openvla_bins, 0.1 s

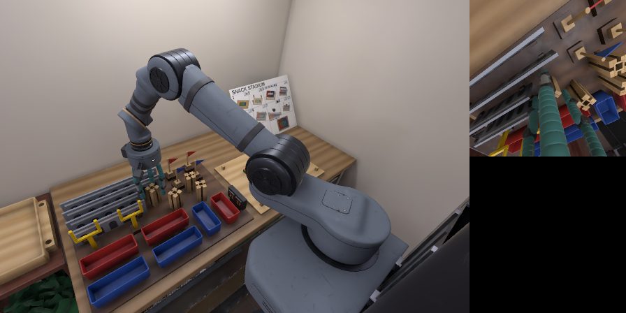R -299 120 845, -6 78 63, 67 -43 60, 64. Base. Camera 719, 6 -77 -63

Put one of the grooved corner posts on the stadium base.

128 128 128 128 128 128 72 128 128 128
